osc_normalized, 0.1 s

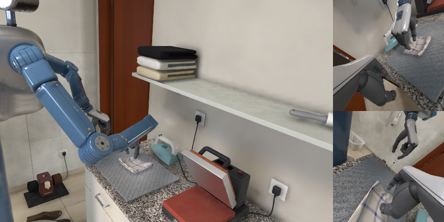R 593 -264 77, 0 0 -100, -16 99 0, 33, tips 21 29 177, 22 104 178, 9 62 105, -14 57 94, -30 55 84. L 504 -12 124, -1 1 -100, -94 33 1, 24, tips 21 -35 177, 21 -98 178, 9 -62 105, -14 -57 93, -30 -56 84. Camera -137 -1450 862, 61 72 -33, 78 -62 7

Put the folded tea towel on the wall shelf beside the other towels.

[0.010, -0.025, -0.018, 0.000, 0.000, 0.000, 0.45, 0.000, 0.000, 0.000, 0.000, 0.000, 0.000, 0.000, 0.000, 0.000, 0.000, 0.000, 0.000, 0.000, 0.000, 0.000, 0.000, 0.000, 0.000, 0.000, 0.000, 0.000, 0.66, 0.000, 0.000, 0.000, 0.000, 0.000, 0.000, 0.000, 0.000, 0.000, 0.000, 0.000, 0.000, 0.000, 0.000, 0.000]
